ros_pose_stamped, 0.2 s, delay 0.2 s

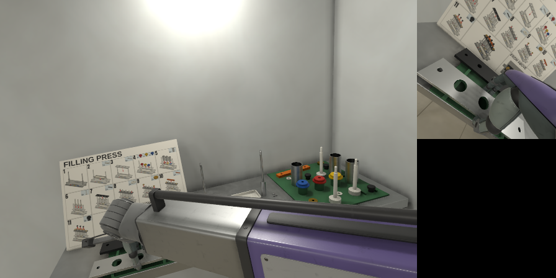R 575 535 885, 0 0 -100, 100 4 0, 54, tips 15 11 122, 24 80 123, 6 80 123, -8 31 79, -18 32 70. Base. Camera 8 356 1366, 95 -12 -29, -16 -98 -14
pose: {position: {x: 0.5752, y: 0.5346, z: 0.8847}, orientation: {x: 0.692, y: 0.721, z: 0.000, w: 0.001}}
gripper: {position: 0.0544}
thumb: {thumb_x: 0.0148, thumb_y: 0.0110, thumb_z: 0.1217}
index: {index_x: 0.0236, index_y: 0.0803, index_z: 0.1229}
middle: {middle_x: 0.0060, middle_y: 0.0805, middle_z: 0.1227}
ring: {ring_x: -0.0083, ring_y: 0.0313, ring_z: 0.0787}
little: {little_x: -0.0178, little_y: 0.0322, little_z: 0.0703}
base: {forward: 0.0000, left: 0.0000, turn_left: 0.000}

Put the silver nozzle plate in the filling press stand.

pose: {position: {x: 0.5750, y: 0.5346, z: 0.8847}, orientation: {x: 0.692, y: 0.721, z: 0.000, w: 0.001}}
gripper: {position: 0.0362}
thumb: {thumb_x: 0.0163, thumb_y: 0.0343, thumb_z: 0.1179}
index: {index_x: 0.0227, index_y: 0.0678, index_z: 0.1219}
middle: {middle_x: 0.0055, middle_y: 0.0683, middle_z: 0.1207}
ring: {ring_x: -0.0083, ring_y: 0.0301, ring_z: 0.0739}
little: {little_x: -0.0168, little_y: 0.0312, little_z: 0.0663}
base: {forward: -0.0001, left: -0.0001, turn_left: 0.000}
